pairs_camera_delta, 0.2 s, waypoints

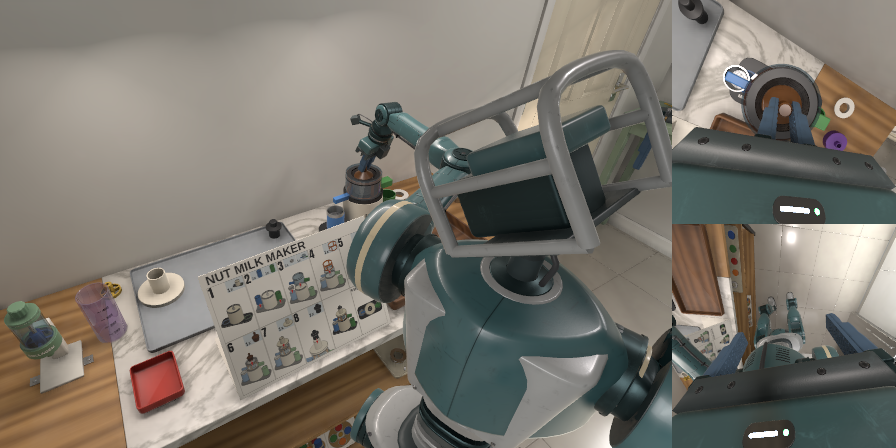R 531 -77 611, 0 79 62, 75 41 -52, 110. L 90 -182 1268, -26 58 77, 69 -45 57, 17. Base. Camera 1734, 0 -79 -62

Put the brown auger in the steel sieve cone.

R: position x=+0 y=+0 z=+0 | L: position x=+0 y=+4 z=+3 rotation rx=+0.1 ry=+0.0 rz=+0.1 grip=-6 | base forward=+0 left=+0 turn_left=+0.0
